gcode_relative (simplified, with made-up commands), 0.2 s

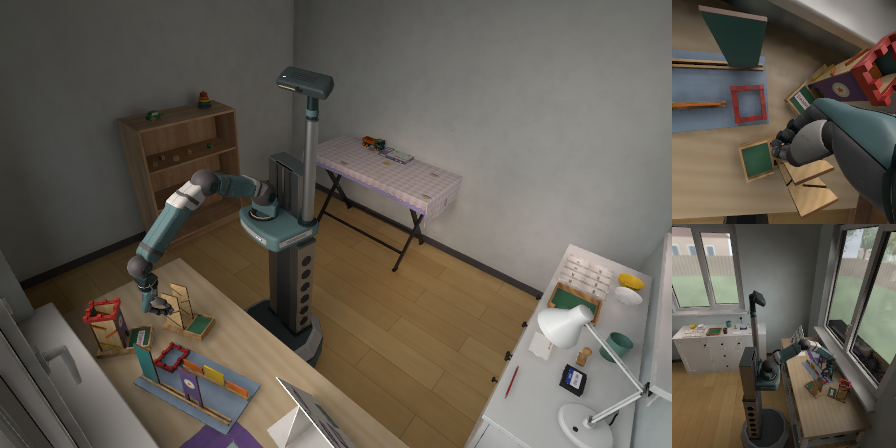R 589 168 193, -63 21 -75, 68 -32 -66, 0, tips 15 41 124, 21 51 126, 4 50 125. Base. Camera 831 1226 1284, -59 -58 -56, -74 67 8

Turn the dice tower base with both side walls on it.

G91 G1 X-3.3 Y7.8 Z-15.9 A1.2 B-3.5 C13.7 S0.0
